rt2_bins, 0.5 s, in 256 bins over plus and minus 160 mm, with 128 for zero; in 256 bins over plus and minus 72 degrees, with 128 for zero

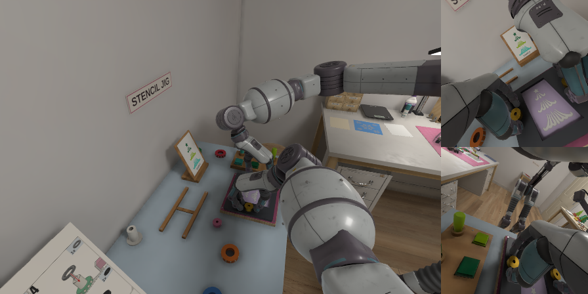R 652 -254 50, -1 0 -100, -92 39 1, 31, tips 21 32 153, 33 84 154, 9 84 154. L 675 -101 49, 0 0 -100, -99 16 0, 31, tips 22 -32 153, 34 -84 155, 9 -84 154. Base. Camera 694 402 625, 13 -81 -57, -99 -16 1

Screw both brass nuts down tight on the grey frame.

0 127 128 127 128 128 126 206 128 131 128 128 125 128 128 123 128 127 128 127 128 128 126 207 128 127 127 127 133 128 128 133 128 128 128 128
